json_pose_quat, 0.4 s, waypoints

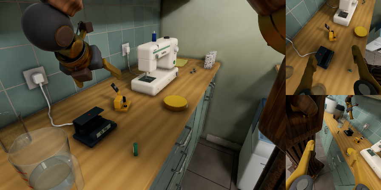R 347 -87 310, -36 85 -38, 92 40 3, 100. L 292 554 246, 69 -19 -70, -7 -98 19, 100. Camera -140 477 416, 87 -10 -48, -12 -99 -1
{"right": {"position": [0.347, -0.087, 0.310], "rotation": [0.458, -0.449, -0.699, -0.315], "gripper": 0.100}, "left": {"position": [0.292, 0.554, 0.246], "rotation": [0.102, 0.922, 0.002, 0.373], "gripper": 0.100}}

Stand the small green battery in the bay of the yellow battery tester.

{"left": {"position": [0.299, 0.545, 0.209], "rotation": [0.054, 0.940, 0.212, 0.263]}}
